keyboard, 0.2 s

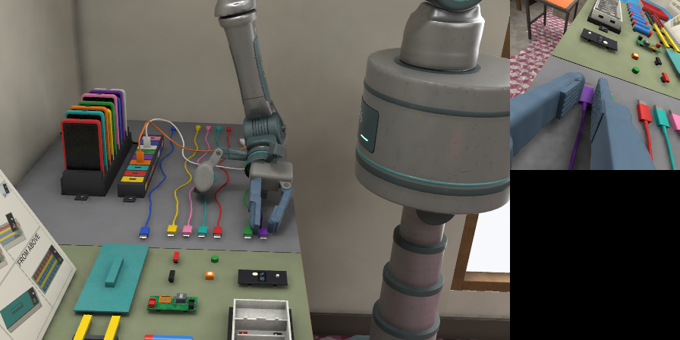R 31 520 928, -2 41 -91, -100 -7 0, 14. Base. Camera 539, 2 40 91, 100 -4 0

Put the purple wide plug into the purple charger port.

> r13 x6
